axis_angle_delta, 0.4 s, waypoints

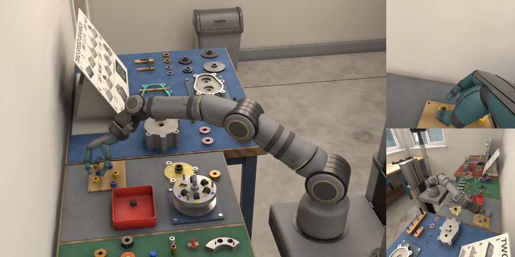R 654 -200 41, 16 55 -82, 96 -29 -1, 12, tips 13 22 104, 13 57 105, 5 36 62. Base. Camera 547 993 979, -12 -82 -56, -99 15 -1

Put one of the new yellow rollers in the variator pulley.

position: 0.2 0.0 -2.2; rotation: -0.07 -0.95 -0.31 0.2; gripper: 1.3; thumb: 0.0 -0.2 0.0; index: 0.0 0.1 0.0; middle: 0.0 0.0 0.1
base: 0.0 0.0 0.0
